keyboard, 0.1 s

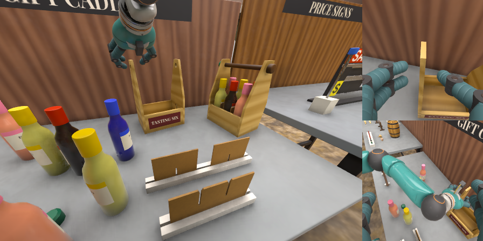R -9 -240 189, -85 50 16, 13 -9 99, 126, tips 0 -75 146, 12 74 147, -12 74 147. L -147 17 412, -40 50 76, 88 0 47, 39, tips 0 29 146, 12 -28 147, -12 -28 147. Base. Head -22 29. Camera 283, 0 48 88, 100 0 0

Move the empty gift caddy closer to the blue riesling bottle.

L> a2 f6 w5 x10 thumb 0 -1 0 index 0 1 0 middle 0 1 0
